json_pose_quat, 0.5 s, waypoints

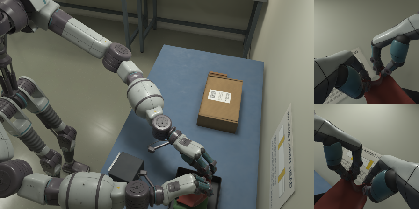R 984 -274 1008, 68 30 -67, 61 28 75, 0, tips 23 57 150, 30 75 156, 5 70 156. L 981 -201 1008, 68 -30 -67, -62 25 -74, 0, tips 23 -55 150, 30 -74 156, 6 -70 155. Base. Camera 950 -732 1939, -20 65 -74, 96 29 0
{"right": {"position": [0.984, -0.274, 1.008], "rotation": [0.224, 0.496, 0.766, 0.341], "gripper": 0.000, "thumb": [0.023, 0.057, 0.150], "index": [0.030, 0.075, 0.156], "middle": [0.005, 0.070, 0.156]}, "left": {"position": [0.981, -0.201, 1.008], "rotation": [0.219, -0.506, 0.761, -0.342], "gripper": 0.000, "thumb": [0.023, -0.055, 0.150], "index": [0.030, -0.074, 0.156], "middle": [0.006, -0.070, 0.155]}, "base": [0.000, 0.000, 0.000]}

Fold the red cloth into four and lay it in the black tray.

{"right": {"position": [0.996, -0.275, 0.995], "rotation": [0.222, 0.500, 0.767, 0.334], "thumb": [0.025, 0.066, 0.146], "index": [0.030, 0.068, 0.155], "middle": [0.006, 0.069, 0.155]}, "left": {"position": [0.993, -0.201, 0.996], "rotation": [0.216, -0.508, 0.764, -0.335], "thumb": [0.025, -0.066, 0.146], "index": [0.029, -0.068, 0.155], "middle": [0.006, -0.069, 0.155]}}
